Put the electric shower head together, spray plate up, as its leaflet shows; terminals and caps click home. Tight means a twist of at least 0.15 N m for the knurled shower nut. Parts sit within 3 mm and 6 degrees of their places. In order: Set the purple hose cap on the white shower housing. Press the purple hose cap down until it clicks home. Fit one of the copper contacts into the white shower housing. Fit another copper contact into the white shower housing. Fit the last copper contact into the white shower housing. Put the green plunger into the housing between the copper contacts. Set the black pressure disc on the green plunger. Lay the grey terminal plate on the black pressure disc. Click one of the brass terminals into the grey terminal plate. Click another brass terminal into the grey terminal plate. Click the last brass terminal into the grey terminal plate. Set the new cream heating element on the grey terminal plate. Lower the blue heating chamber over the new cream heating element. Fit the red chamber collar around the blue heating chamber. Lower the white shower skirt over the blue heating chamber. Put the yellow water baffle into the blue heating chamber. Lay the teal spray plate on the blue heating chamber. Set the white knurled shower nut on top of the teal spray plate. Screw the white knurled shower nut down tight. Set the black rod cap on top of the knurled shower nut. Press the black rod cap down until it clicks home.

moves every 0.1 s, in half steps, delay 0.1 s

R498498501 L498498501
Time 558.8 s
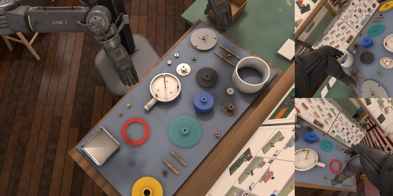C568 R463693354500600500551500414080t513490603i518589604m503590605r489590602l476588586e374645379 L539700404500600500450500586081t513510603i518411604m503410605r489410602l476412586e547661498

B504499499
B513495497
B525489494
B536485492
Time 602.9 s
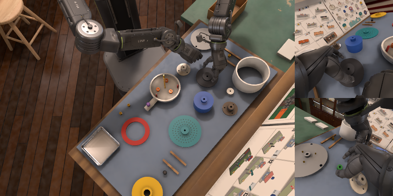C568 R525751400521593530582500442025t513513604i513565605m505537562r492534555l482533550e428683383 L538749376465593485459500591042t513498605i513423605m505463562r492466555l482467550e561684473

hold
hold
R496498501 L494496499
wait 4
R497512500t500505500i500495500
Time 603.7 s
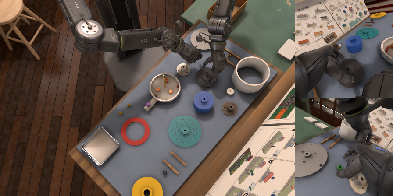C568 R525751400521593530582500442025t513513604i513565605m505537562r492534555l482533550e428683383 L538749375465593485459500591042t513498605i513423605m505463562r492466555l482467550e561684473

R496524501502500499500
R496534501i500495500
R496532501t500504500i500495500
R496522501i500495500
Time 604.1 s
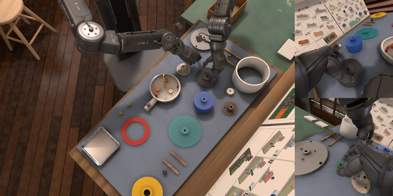C568 R524756400522593531582500442017t513518604i513559605m505537562r492534555l482533550e428687383 L538749375465593485459500591042t513498605i513423605m505463562r492466555l482467550e561684473

R498510501t500504500i500495500
Rt500504500i500495500
Rt500504500i500495500
Rt500504500i500495500
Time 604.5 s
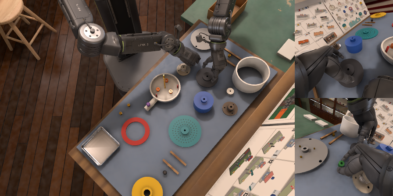C568 R525758400522593531582500442011t513522604i513554605m505537562r492534555l482533550e428688383 L538749375465593485459500591042t513498605i513423605m505463562r492466555l482467550e561684473

Rt500504500i500495500
Rt499500500i500497500
Rt500504499i501495498m500500499
Rt501509497i502491496m500500497r500500498l500500498
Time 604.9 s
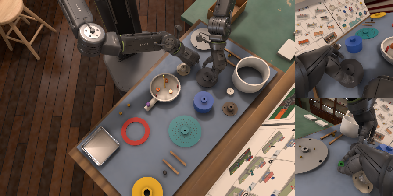C568 R525758400522593531582500442008t513523605i513551606m505537562r492534555l482533550e428688383 L538749375465593485459500591042t513498605i513423605m505463562r492466555l482467550e561684473

R496496501t501513496i502489496l501500498
R496482501m500500497r500500497
R493464498500502500500m500500497l501501498
R483452488500508500500r500500498
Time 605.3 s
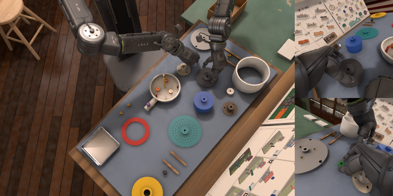C568 R524755400522593531581500442006t513525604i514550605m505537558r492534552l483533548e427687383 L538749375465593485459500591042t513498605i513423605m505463562r492466555l482467550e561684473

R471444474500518500500m500500497r500500498l500500498e472462489
R453436458500528500500
R439424443500538500500m500500498r500500498l500500498
R431416435500544500500m500500498r500500498
